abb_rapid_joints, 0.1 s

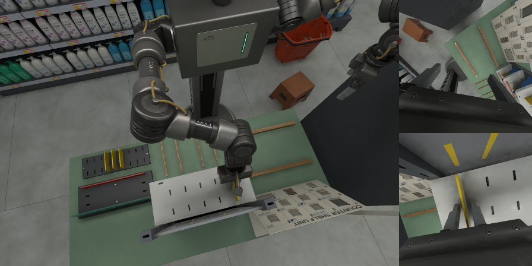R joints 108 8 -113 91 -68 1 -8, 602 -81 330, 29 -1 -96, 0 -100 1, 26. L joints 158 50 -135 126 -78 38 -162, 381 380 507, 0 0 -100, 71 -70 0, 110. Torso joints 823. Base. Camera 667 -220 1109, -35 8 -93, 23 97 -1
T_ROB_R: MoveAbsJ [108.1,8.3,-112.8,90.8,-67.8,0.8,-7.6], vmax, fine, tool0;
T_ROB_R: g_MoveTo 26.1;
T_ROB_L: MoveAbsJ [157.9,50.3,-135.3,126.2,-78.1,38.1,-161.5], vmax, fine, tool0;
T_ROB_L: g_MoveTo 110.0;
Set_torso [822.9];
Set_base [0.0,0.0,0.0];

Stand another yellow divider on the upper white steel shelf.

T_ROB_R: MoveAbsJ [108.5,8.4,-112.6,90.8,-68.0,1.1,-7.6], vmax, fine, tool0;
Set_base [0.0,-0.1,0.0];
